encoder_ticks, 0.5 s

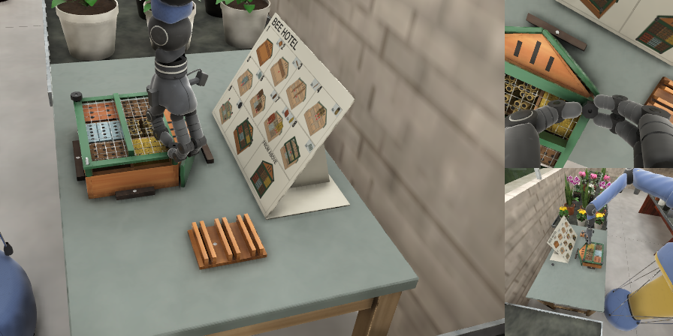R joints 94 69 -123 109 -61 -9 -156, 603 -522 90, 1 -1 -100, 24 -97 1, 17, tips 0 -22 159, 15 17 160, -15 17 160. Torso joints 906. Base. Camera 281 -1409 754, 40 69 -60, 89 -45 7
3118,2831,648,3291,1349,1947,271,17,0,-22,159,15,17,160,-15,17,160,906,0,0,2048

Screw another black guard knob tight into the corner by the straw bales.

3088,2839,687,3289,1338,1940,866,0,0,-7,151,15,5,154,-15,5,154,908,0,0,2048
